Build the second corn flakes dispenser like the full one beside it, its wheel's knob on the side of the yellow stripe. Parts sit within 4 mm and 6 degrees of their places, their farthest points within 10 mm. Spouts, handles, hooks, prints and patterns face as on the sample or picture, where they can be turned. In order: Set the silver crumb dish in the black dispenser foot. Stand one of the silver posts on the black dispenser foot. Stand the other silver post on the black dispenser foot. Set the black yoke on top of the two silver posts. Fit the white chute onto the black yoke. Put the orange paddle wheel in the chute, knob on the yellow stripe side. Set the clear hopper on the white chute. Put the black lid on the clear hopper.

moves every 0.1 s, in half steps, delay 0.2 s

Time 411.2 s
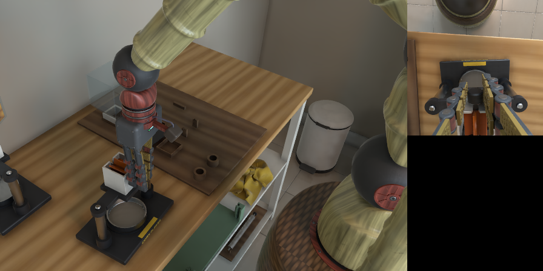C540 R476661404500600500453500412024e544516379

R504508501
R504508501
R504506499
R504506499
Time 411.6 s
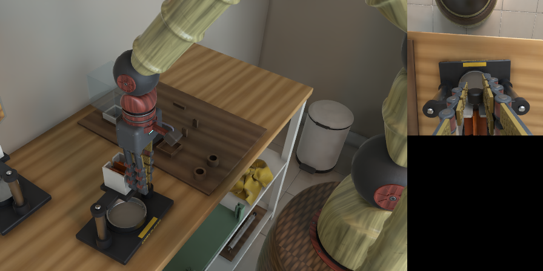C540 R476664404500600500453500412024e543517380

R506504498
R506506500
R506506500
R503496501500500500500
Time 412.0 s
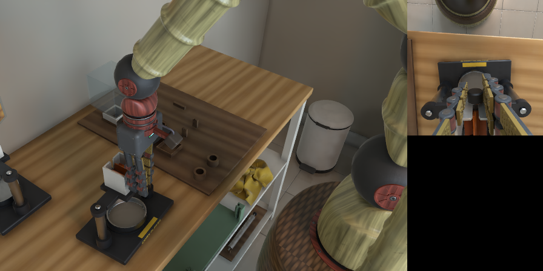C540 R476665404499600501453500412024e542518380

hold
hold
R502496499
hold
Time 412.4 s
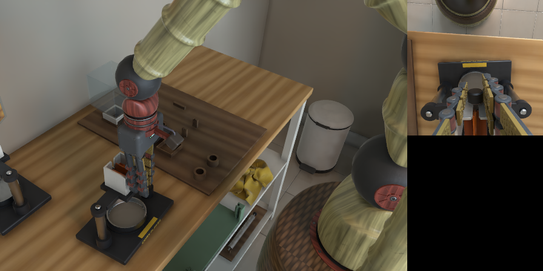C540 R476665404499600501453500412024e542518380

hold
R503496501500500500516
hold
hold
hold
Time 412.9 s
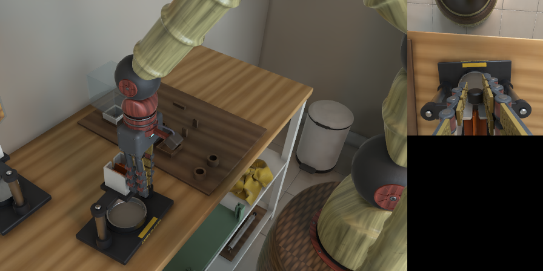C540 R476665404499600501453500412024e542518380

hold
hold
R504492499
R504480499
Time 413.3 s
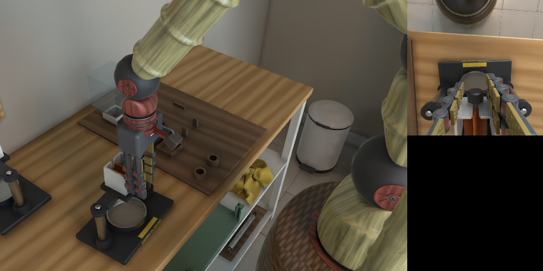C540 R476665404499600501453500412040e542518380

R503466501
R503452501
R503442503
R501432515
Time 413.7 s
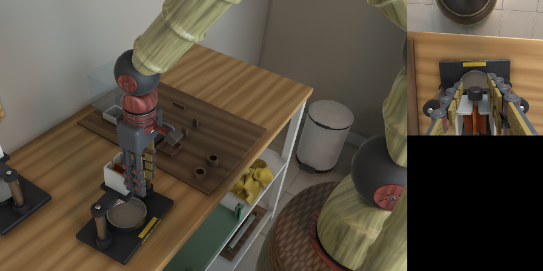C540 R476660404499600501453500412040e546515379

R492434534501500504500
R482456567504502507500
R478482594508504510540
R476500605508502512540
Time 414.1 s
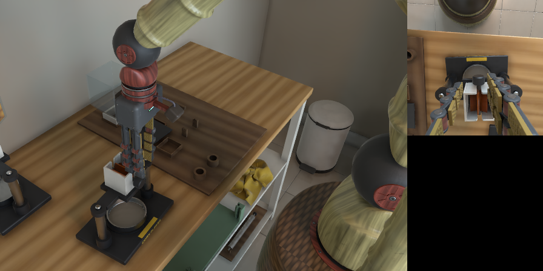C540 R474647412496600502453500412040e552512379

R475506607508502512540
R475506607509504514540
R476506605509504514540
R478508604511502513540
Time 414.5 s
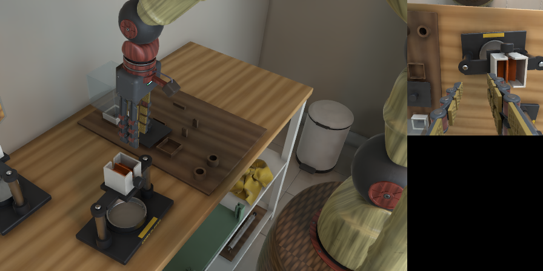C540 R469648432489599507451500413044e548515387

R476508605511502513540
R474508606509502514540
R475508607509504514540
R475508607509504514540
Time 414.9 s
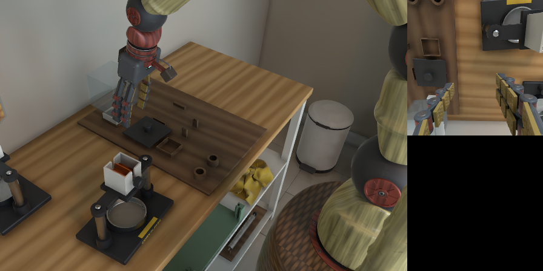C540 R463650455480597513449501414077e543520397

R476506605509502514540
R476506605511502513533
R475508603511504513500
R477508596509504514500
